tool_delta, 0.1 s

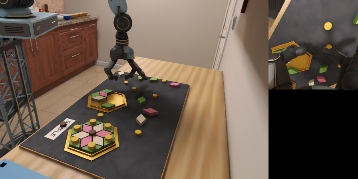R -44 407 901, 0 100 0, 95 0 32, 34, tips 0 -30 158, 30 125 157, 0 28 160, -30 121 160. Camera 478, 2 46 89, 100 -5 0

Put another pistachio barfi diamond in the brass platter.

R525540499500500537501t500499500i500500500m500500500r500504496
